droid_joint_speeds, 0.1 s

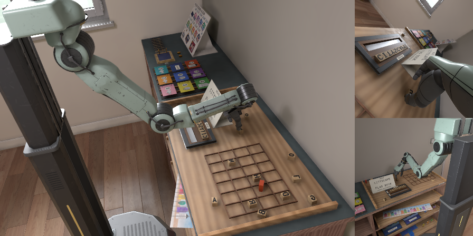R joints 6 32 74 40 -106 -99, 654 63 920, 15 3 -99, -20 98 0, 31, tips 20 21 149, 20 91 150, 8 52 90, -13 48 79. Torso joints 704. Base. Camera 280 -1024 1802, 9 81 -58, 98 -19 -12

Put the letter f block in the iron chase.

[-0.07, 0.45, -0.93, -0.09, 0.11, -0.38, 0.73, 0.000, 0.000, 0.000, 0.000, 0.000, 0.000, 0.000, 0.000, 0.000, 0.000, 0.000, 0.000, 0.000, 0.000, 0.000, 0.00]
